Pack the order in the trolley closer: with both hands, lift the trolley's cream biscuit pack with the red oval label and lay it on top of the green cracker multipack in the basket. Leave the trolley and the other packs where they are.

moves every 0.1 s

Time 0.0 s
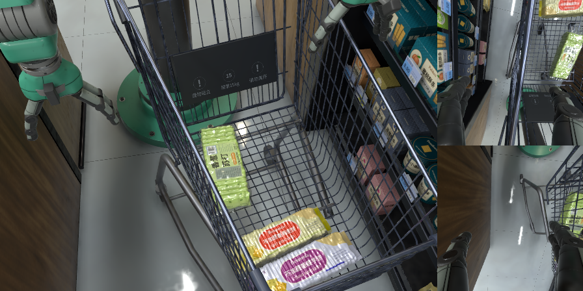C555 R433636359500600500595500531126t500425646i512574647m488574647e423524406 L565622401500600500405500469126t500575645i512426647m488426647e548507442

Lt500499500i500501500m500501500
R504493496t500506500i500494500m500494500 L499495495499502500500t500494500i500506500m500506500
R510481489t500512500i500489500m500489500 L497488490499505499500t500488500i500512500m500512500
R518469484i500489500m500489500 L495482484499508498500t500488500i500512500m500512500
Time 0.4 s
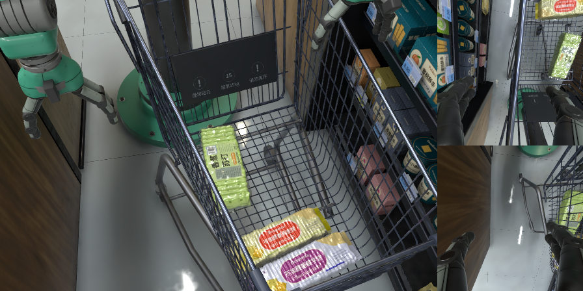C555 R435632358500600500595500531120t500431646i512568647m488568647e425522406 L564620399500600499404500472120t500569646i512432647m488432647e547506442

R524463481499500499500t500510499i500490499m500490499 L492480480499510498500t500490500i500511500m500511500
R531462483498500499500t500507500i500489500m500489500 L490481478499511498500t500493500i500511500m500511500
R536463484497500499500t500506500i500489500m500489500 L490482476498511498500t500495500i500511500m500511500
R540466487497500499500t500505500i500488500m500488500 L489483475498511498500t500495500i500511500m500511500
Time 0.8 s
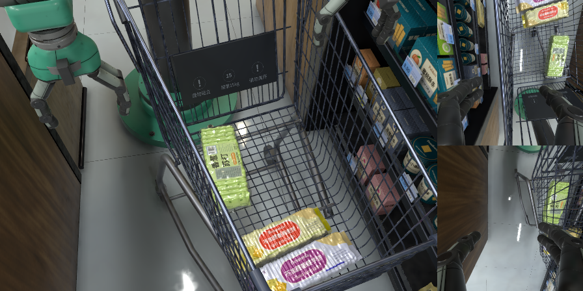C555 R449615350501600497595500531094t500442646i512553647m488553647e433517406 L560610389504600497401503489093t500558646i512448647m488448647e542503440

R542468488497500498500t500506500i500489500m500489500 L488486476498511498500t500494500i500511500m500511500
R546473491496500498500t500507500i500489500m500489500 L489490476498511498500t500493500i500511500m500511500
R548476491495501497500t500508500i500488500m500488500 L490492474498511498500t500492500i500511500m500511500
R550481492495501496500t500509500i500488500m500488500 L489497474498512498500t500491500i500505500m500505500
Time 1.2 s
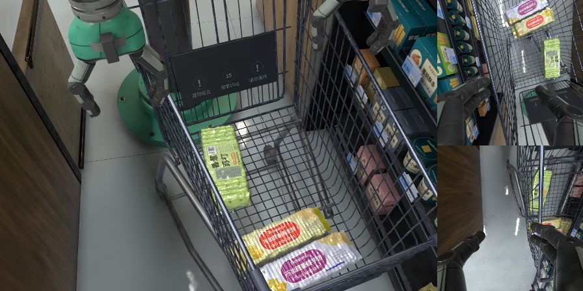C555 R469603346505600491595498530073t500450646i512540647m488540647e444515408 L556606378506600494400506505073t500550646i512460647m488460647e537503435

R551487494494500496500t500509500i500488500m500488500 L490501474498512498500t500491500i500505500m500505500
R553493495493500496500t500509500i500495500m500495500 L492505473498513498500t500491500i500503500m500503500
R553500496492500496500t500509500i500495500m500495500 L493509472498514498500t500492500i500503500m500503500
R552509495491501495500t500510500 L493516472497514497500t500499499i500505499m500505499
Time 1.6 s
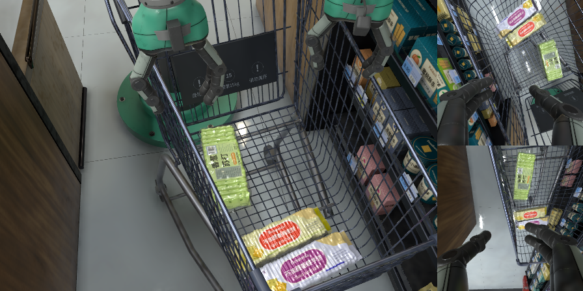C555 R491601343510598482595496530054t500461646i512532647m488532647e456516411 L552609367507599491403509524060t500540646i512463647m488463647e535509429

R551517495491501494500t500502499i500497499m500497499 L495522471497515497500t500491498i500510498m500510498
R546526496490501494500t500509498i500491498m500491498 L497528473497516497500t500498500i500501500m500501500
R541533495489500493500t500504500i500499500m500499500 L499533474496516497500t500491499i500504500m500504500
R537538494488500493500t500506500i500497500m500497500 L499538475496517497500t500501501i500495501m500495501
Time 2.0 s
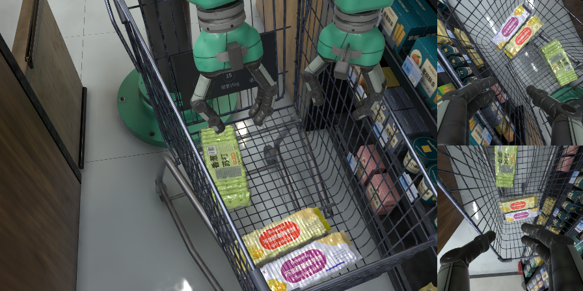C555 R508610341517594471595492530042t500468645i512526646m488526646e467524414 L551619357509599487410514542051t500536645i512468646m488468646e534521421

R531543493488501493500t500512498i500494499m500494499 L500540477496517497500
R524548493489501493500t500501500i500503500m500503500 L500544479496517497500
R519551492489500493500 L500545481496516497500t500502500
R514554492489500494500i500506501m500506501 L500546482497516497500
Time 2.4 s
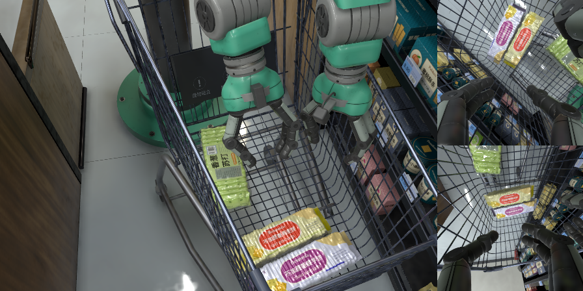C555 R521632338525586456594488531040t500471645i512528646m488528646e473537414 L551639346509598481426519564055t500537646i512464647m488464647e534536414

R510555492489501494500t500497501 L499547483496517497500
R507553490488501493500 L497547484496517497500
R504555489489500493500 L495549486496517497500
R501553490490500494500 L494545487496516497500
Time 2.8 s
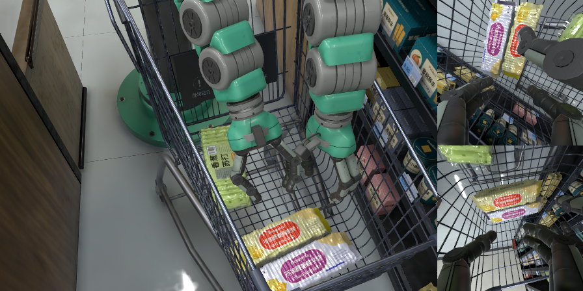C555 R524654333532576444594484531044t500469646i512530646m488530646e476557413 L550658339507597475445525579056t500537646i512464647m488464647e536554410

R499547490490501494500 L493542488496515497500
R496540492491501495500 L493534490497513498500
R495531492493500497500 L493528493497510498500
R496521494495500498500 L495519497498507499500
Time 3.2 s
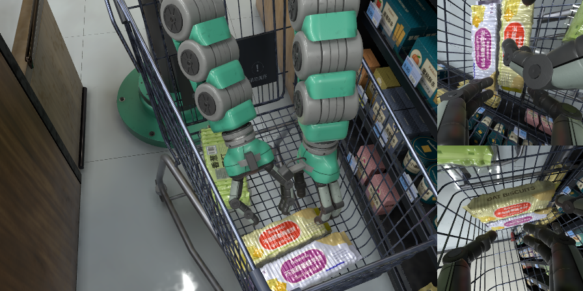C555 R524668329536568436593482533044t500469646i512530646m488530646e477575413 L546672336506596471460529587056t500537646i512464647m488464647e536569408

L498507498
hold
L500500500
hold
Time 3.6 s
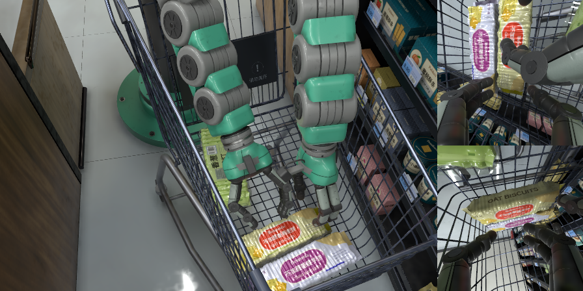C555 R523669329536567435593482533044t500469646i512530646m488530646e478578414 L546672335505595470461529587056t500537646i512464647m488464647e536570408

R500500500
R500502500 L500502499
R498509500501501500500 L499513497
R496515499502502500500 L499523495500501500500
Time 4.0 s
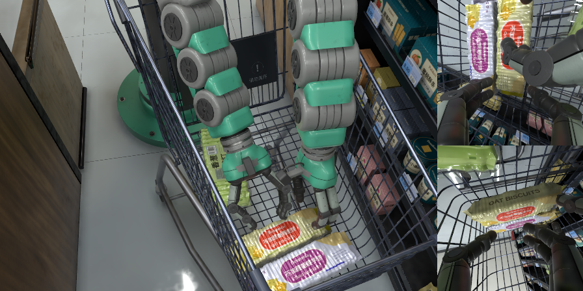C555 R523672329536568435593482532044t500469646i512530646m488530646e478579414 L546676335505595471461529587056t500537646i512464647m488464647e536573408

R497517499 L499527495
R499516499 L500524496
R501513500 L500518497
R501509500 L501512500500499500500
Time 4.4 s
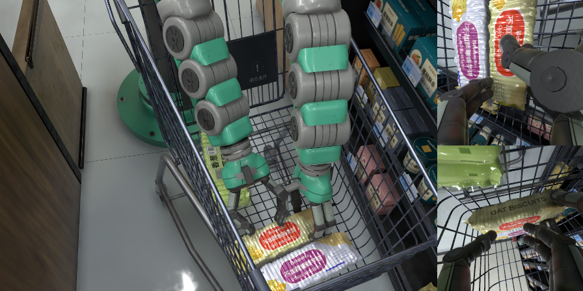C555 R523678329535568436593481531044t500469646i512530646m488530646e478585413 L546685333505595471461529588056t500537646i512464647m488464647e536584407

R500506500 L501505507500496501500
R500505499 L502501515500492502500
R500506499 L503499520499488503500
R500507499 L503501525500486504500
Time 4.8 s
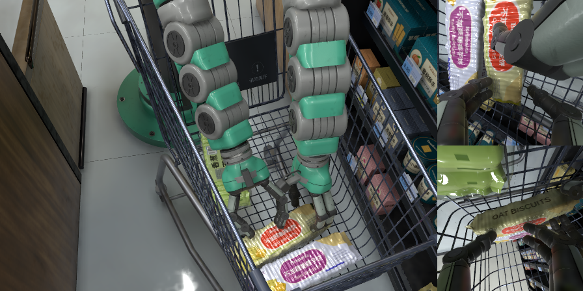C555 R523680328535568436593481531044t500469646i512530646m488530646e478588413 L547685339506595470450529582057t500537646i512463647m488463647e536580408

R500507500 L503499526500485505500m500501500
R501506501 L502501528500484505500
R506503505502499501500 L500500527499483505500i500502500
R510501509504498503500 L500500527499483505500m500501500
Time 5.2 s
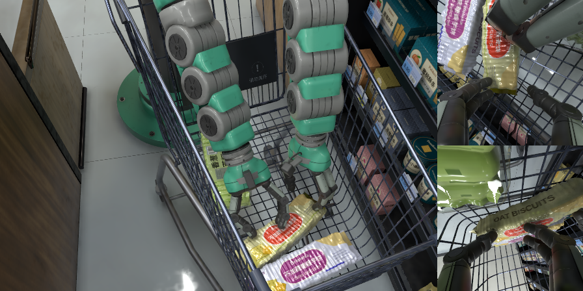C555 R525682329535569437593482532043t500470645i512530646m488530646e478589413 L547685351506595469430526567057t500537646i512463647m488464647e536571411

R511499511505498504500 L499500526499483506500
R510499511505499504500t500498500 L499499523498484506500
R508499510505500504500 L497501522499487505500
R506500508504500504500 L498501515499490503500
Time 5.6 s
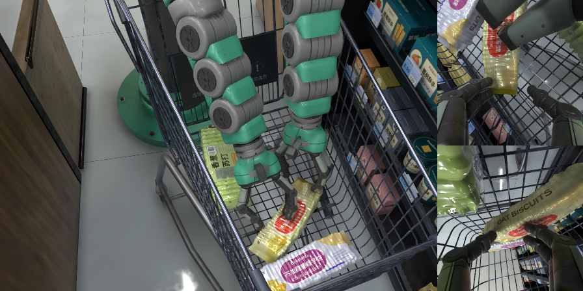C555 R528682334532576443594485532044t500469645i512531647m488530646e481586413 L546685360505594467416522550056t500537646i512464647m488464647e536566415

R504499504 L499501509500494502500
R501500502
R500501501 L500499499i500502499
hold
hold
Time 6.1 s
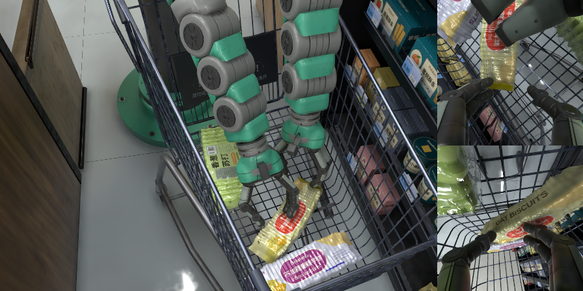C555 R529681335531576443594486532044t500468645i512529646m488530646e482586414 L546685361505594467415521547056t500537646i512465646m488464647e536565416

hold
hold
R502497500499498500500 L500494497501500501500t500502500i500498501m500498500
R504495499498496499500 L501489493502501501500t500508500i500491501m500492500
R507495497495493498500i500502501 L501489487503502501500t500513500i500485501m500487500
